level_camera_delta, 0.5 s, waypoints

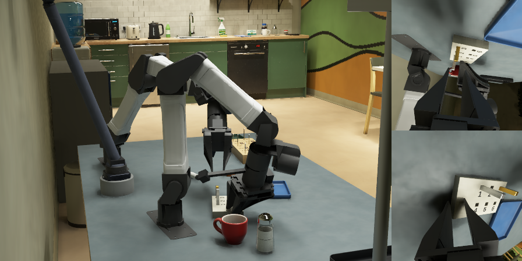R 82 501 1303, -15 91 39, -34 -42 84, 26. L 54 439 1437, -2 69 -72, 100 0 -2, 28. Camera 526, 0 22 98, 100 2 0

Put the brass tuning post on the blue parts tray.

R499499502500500500495 L500527482
